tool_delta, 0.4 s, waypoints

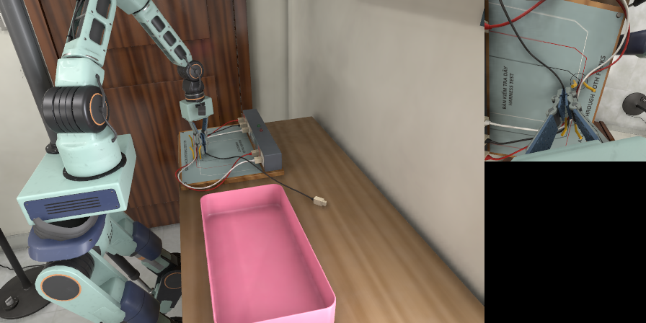R -182 579 1113, 2 100 -4, -81 0 -58, 3. Base. Camera 621, -4 50 86, 100 7 0

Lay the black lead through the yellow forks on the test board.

R489509461494548526497 B500500500
